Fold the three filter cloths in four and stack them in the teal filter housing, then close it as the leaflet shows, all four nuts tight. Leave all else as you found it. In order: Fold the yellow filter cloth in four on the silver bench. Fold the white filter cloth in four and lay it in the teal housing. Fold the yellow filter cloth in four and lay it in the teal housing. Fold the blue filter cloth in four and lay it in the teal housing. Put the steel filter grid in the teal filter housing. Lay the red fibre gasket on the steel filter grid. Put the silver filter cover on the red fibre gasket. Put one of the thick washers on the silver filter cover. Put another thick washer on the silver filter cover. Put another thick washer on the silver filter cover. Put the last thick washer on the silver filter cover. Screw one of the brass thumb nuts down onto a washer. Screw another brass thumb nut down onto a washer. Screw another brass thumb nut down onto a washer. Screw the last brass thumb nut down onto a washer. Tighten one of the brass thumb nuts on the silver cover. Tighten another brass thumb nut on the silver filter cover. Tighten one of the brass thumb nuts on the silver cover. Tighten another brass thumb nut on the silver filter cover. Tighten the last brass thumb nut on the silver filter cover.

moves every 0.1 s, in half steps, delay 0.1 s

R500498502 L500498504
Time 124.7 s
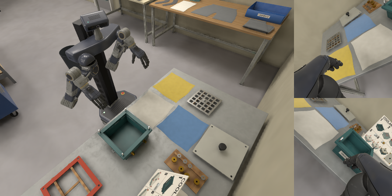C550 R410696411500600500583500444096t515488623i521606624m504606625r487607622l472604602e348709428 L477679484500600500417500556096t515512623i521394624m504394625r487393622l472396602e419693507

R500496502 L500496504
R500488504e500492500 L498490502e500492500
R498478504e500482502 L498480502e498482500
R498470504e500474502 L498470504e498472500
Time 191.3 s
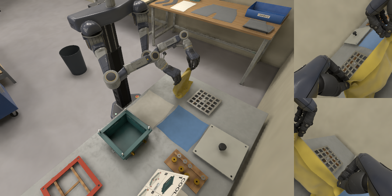C550 R542688442524596489587473458000t514540625i518552626m504550625r487547621l472549609e439654418 L574688475510597476461526588000t516460625i521448626m505450627r487453622l472451609e493675500

R475542523e490518504 L477540525504498502500
R473542523502498506500 L477540527504498502500
R473542521 L477540527
R473542523500500504500 L475540525504500500500
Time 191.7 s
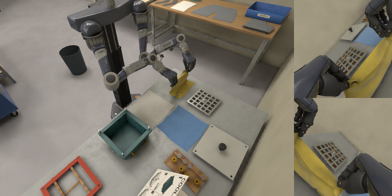C550 R538696446522597490587476457000t514540625i518552626m504550625r487547621l472549609e437659419 L570696479509597479460523589000t516460625i521448626m505450627r487453622l472451609e487680504

R475540523500500504500 L475540527e473520523
R473540523 L477540527
R471540525 L475538527
R471540525e486520509 L475538529502498500500
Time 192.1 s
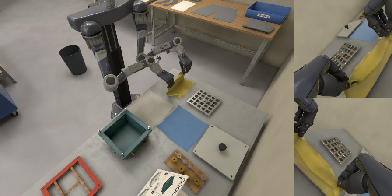C550 R532705452520598491588478457000t514540625i518552626m504550625r487547621l472549609e435664421 L564705485509598480461522589000t516460625i521448626m505450627r487453622l472451609e481685510

R471540525e488518506 L475538529
R471540525 L475538529
R471538525 L473536529
R471536525 L473534531
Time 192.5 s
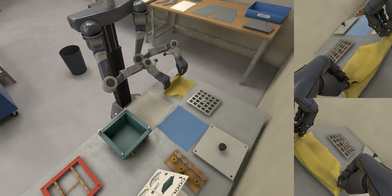C550 R527713457520598491588478457000t514540625i518552626m504550625r487547621l472549609e432669423 L558714490509598480460521589000t516460625i521448626m505450627r487453622l472451609e474690517

R469536527 L473532533e473504519
R469534529500500504500 L473530533502500500500e472498511
R469528527502500508500 L473526529506500502500
R471524525504498510500 L475522527510500504500
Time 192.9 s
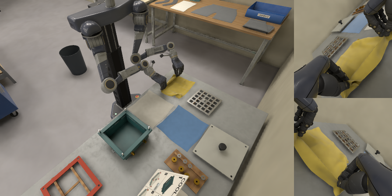C550 R521720462519598491588479457000t514540625i518552626m504550625r487547621l472549609e429674426 L552720496508598481460521589000t516460625i521448626m505450627r487453622l472451609e467691521

R477518519504498510500 L481516523510500504500
R483514515502500508500 L487510519508498504500
hold
L498502508
